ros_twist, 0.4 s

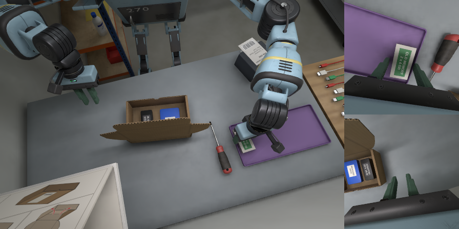R 536 -212 152, 34 0 -94, 1 -100 0, 24. L 686 315 26, 11 1 -99, 22 -98 1, 64. Base. Camera 801 61 703, -32 -1 -95, 8 100 -4

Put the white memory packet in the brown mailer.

right_twist: {linear: {x: 0.000, y: 0.000, z: 0.000}, angular: {x: 0.00, y: 0.00, z: 0.00}}
right_gripper: {position: 0.024}
left_twist: {linear: {x: 0.001, y: 0.002, z: 0.000}, angular: {x: -0.01, y: 0.00, z: 0.00}}
left_gripper: {position: 0.032}
cmd_vel: {linear: {x: 0.000, y: 0.000}, angular: {z: 0.000}}
